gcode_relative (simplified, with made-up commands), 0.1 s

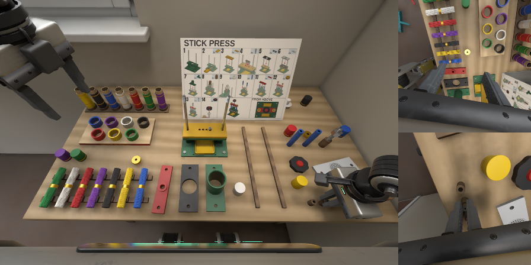R 219 -372 37, 0 -5 -100, 100 -1 0, 9. L 350 261 310, 0 0 -100, 94 -34 0, 69. Base. Head 0 55. Camera 112 0 536, 57 0 -82, 0 -100 0

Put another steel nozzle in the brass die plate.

T1 G91 G1 X0.5 Y0.5 Z10.5 A0.0 B0.0 C0.0 S0.4
